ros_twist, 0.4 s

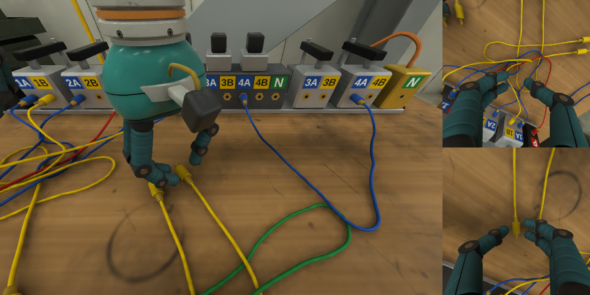R 337 55 35, -1 0 -100, -63 78 0, 24, tips 0 -21 145, 12 20 146, -12 21 146. L 343 274 122, -1 1 -100, -53 85 1, 25, tips 0 21 145, 12 -20 146, -12 -21 146. Base. Head 0 43. Camera 191 0 203, 73 0 -68, 0 -100 0

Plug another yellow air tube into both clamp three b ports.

right_twist: {linear: {x: 0.000, y: -0.001, z: -0.048}, angular: {x: 0.00, y: 0.00, z: 0.00}}
right_gripper: {position: 0.016}
right_thumb: {thumb_x: 0.000, thumb_y: 0.011, thumb_z: 0.003}
right_index: {index_x: 0.000, index_y: -0.010, index_z: 0.000}
right_middle: {middle_x: 0.000, middle_y: -0.011, middle_z: 0.003}
left_twist: {linear: {x: 0.000, y: 0.000, z: 0.000}, angular: {x: 0.00, y: 0.00, z: 0.00}}
left_gripper: {position: 0.025}
left_thumb: {thumb_x: 0.000, thumb_y: 0.000, thumb_z: 0.000}
left_index: {index_x: 0.000, index_y: 0.000, index_z: 0.000}
left_middle: {middle_x: 0.000, middle_y: 0.000, middle_z: 0.000}
cmd_vel: {linear: {x: 0.000, y: 0.000}, angular: {z: 0.000}}
head: {pan: 0.00, tilt: 0.00}
